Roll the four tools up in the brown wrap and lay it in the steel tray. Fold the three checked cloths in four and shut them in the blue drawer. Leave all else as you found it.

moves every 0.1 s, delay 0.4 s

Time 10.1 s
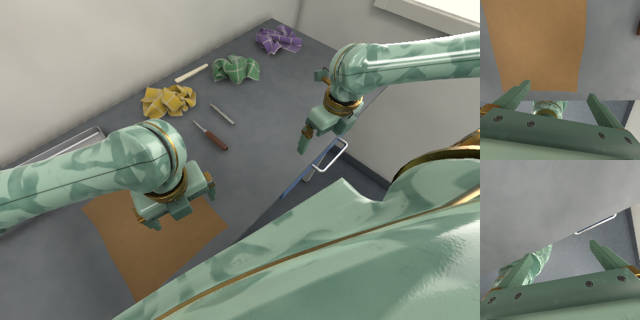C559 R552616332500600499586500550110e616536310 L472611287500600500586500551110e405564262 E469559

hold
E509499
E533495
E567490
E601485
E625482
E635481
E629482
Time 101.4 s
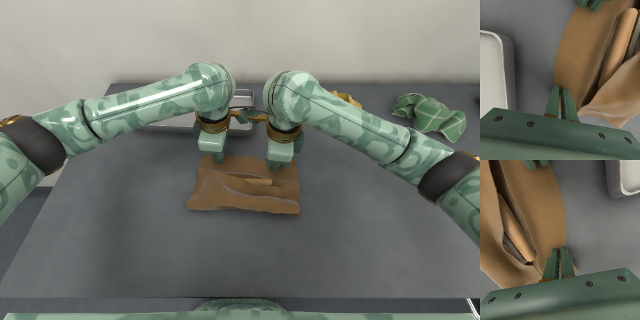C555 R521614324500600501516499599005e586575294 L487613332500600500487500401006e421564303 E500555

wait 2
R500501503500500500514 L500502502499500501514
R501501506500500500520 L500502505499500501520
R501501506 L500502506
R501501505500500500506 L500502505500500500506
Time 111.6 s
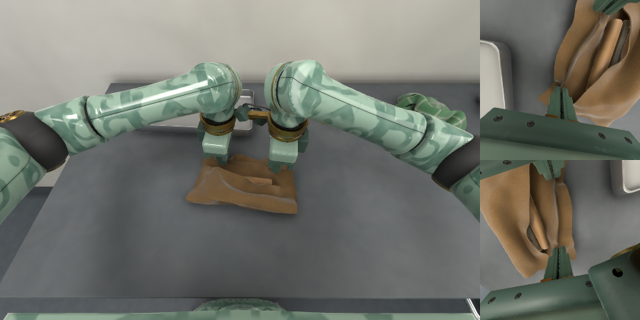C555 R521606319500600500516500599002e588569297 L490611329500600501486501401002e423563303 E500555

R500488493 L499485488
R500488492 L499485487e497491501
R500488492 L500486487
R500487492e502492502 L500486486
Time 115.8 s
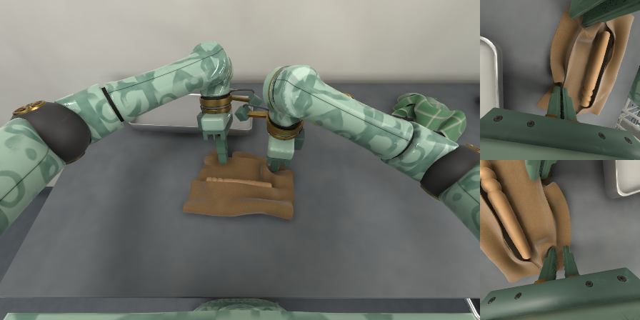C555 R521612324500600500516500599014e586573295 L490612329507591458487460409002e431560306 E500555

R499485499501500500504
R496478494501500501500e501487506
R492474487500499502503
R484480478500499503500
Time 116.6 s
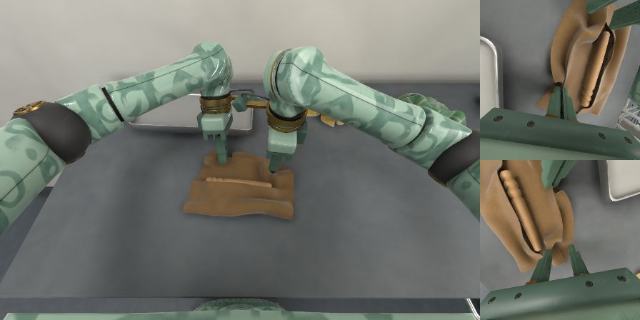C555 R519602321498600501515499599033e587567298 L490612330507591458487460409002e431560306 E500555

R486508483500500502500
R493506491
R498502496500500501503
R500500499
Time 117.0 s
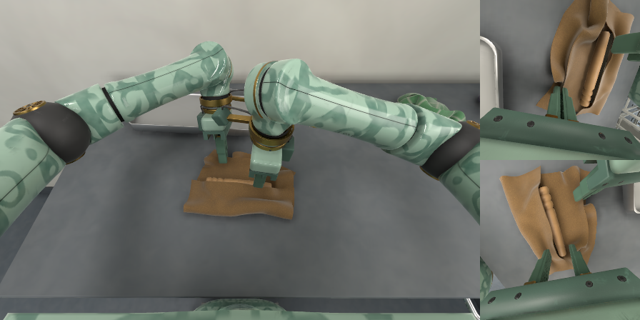C555 R510601309495600501514499599036e583565300 L490612330507591458487460409002e431560306 E500555

hold
hold
hold
R504503500500500500493
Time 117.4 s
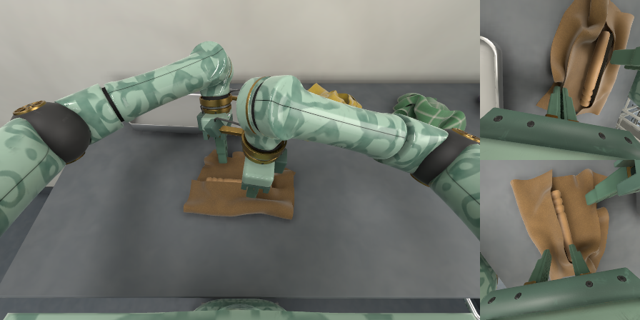C555 R507603306493600501514500599039e580569299 L490612329507591458487460409002e431560306 E500555

R507506501
R506507501
R502506500
R500506499
R500504500
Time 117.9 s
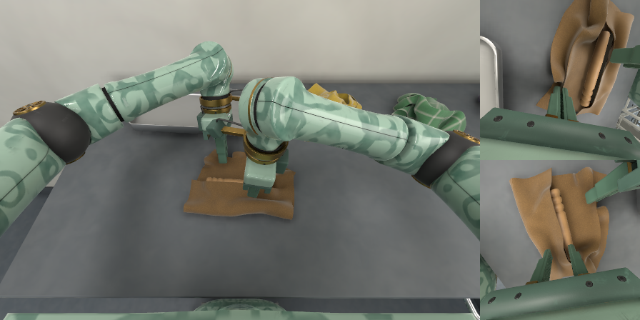C555 R508604306493600501514500599032e581569299 L490612329507591458487460409002e431560306 E500555

R500502500
hold
hold
hold
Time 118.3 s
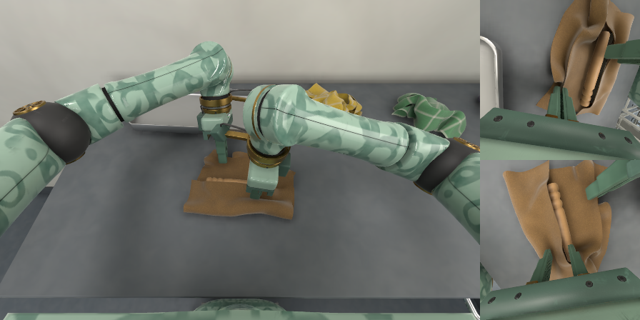C555 R509607306493600501514500599032e582572297 L490612329507591458487460409002e431560306 E500555

R500500500500500500495
R500500501
R500500502500500500494
R500499502
R500499502500500500496
hold
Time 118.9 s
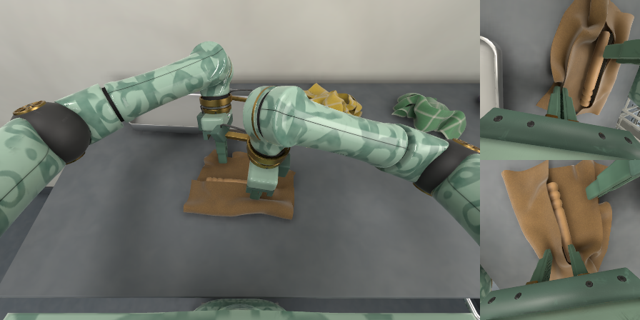C555 R509607306493600501514500599028e582572297 L490612329507591458487460409002e431560306 E500555

R501500501500499500495
R501500502
R501500503500500500496
R500500503
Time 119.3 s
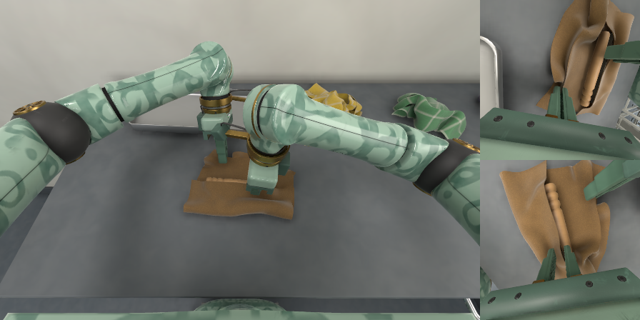C555 R509607307493600501514500599018e582572297 L490612329507591458487460409002e431560306 E500555

R500500502500500500497
hold
R500499500500500500497
hold
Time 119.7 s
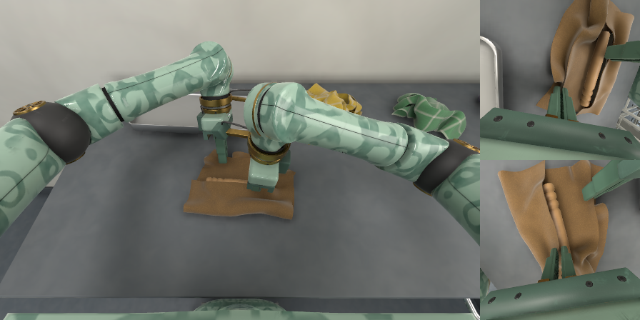C555 R509607308493600501513500599007e582572297 L490612329507591458487460409002e431560306 E500555

hold
R500500499500500500504
hold
hold
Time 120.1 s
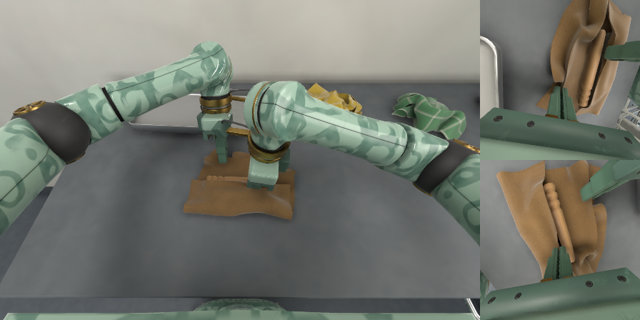C555 R509607309493600501513500599002e582572297 L490612329507591458487460409002e431560306 E500555

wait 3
R500496502497500501500
R500493504494500503500
R500493507492501504500e500502499
R500496509492501505500e500504498
R500499510491500505500e500504498
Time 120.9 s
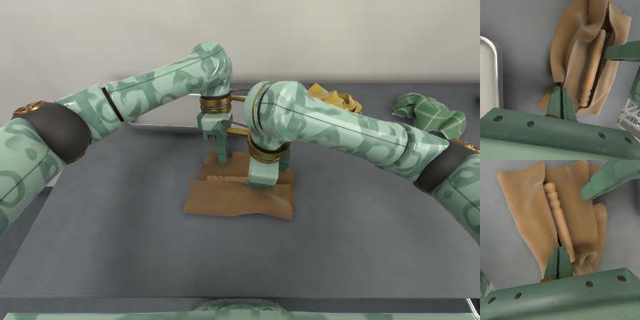C555 R509607308493600501513500599002e582572297 L490612329507591458487460409002e431560306 E500555

R501501511491500505500e499504498
R501504510491501504500e498505497
R501506509492501504500
R501507508493501504500
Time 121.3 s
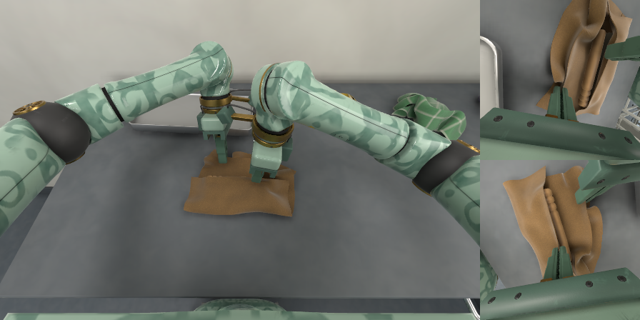C555 R509605312487599489514512598002e583572297 L490612329507591459487460409002e431560306 E500555

R501508506494501503500
R500505503496500502500
hold
R499501499500500500500
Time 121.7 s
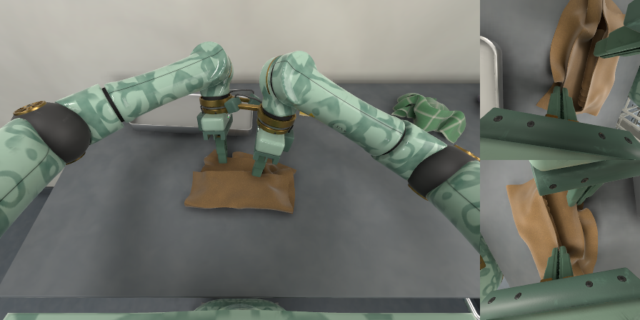C555 R510607316481595477513526596002e582574296 L490612330507591459487460409002e431560306 E500555

hold
R500500500501500500500
R500496501504498499500
R500493502507497499500
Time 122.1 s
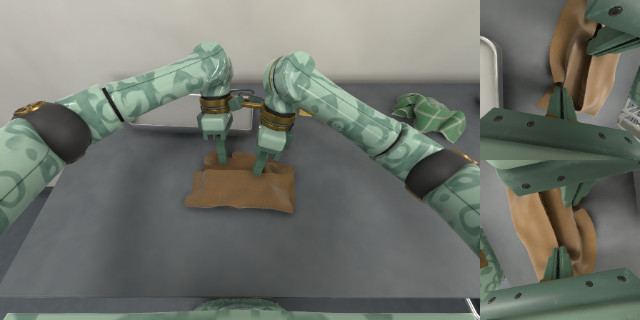C555 R510608317478594472513531594003e581575296 L490612330507591458487460409002e431560306 E500555

R499494505506497499500
R500497509
R500502510
R501506509
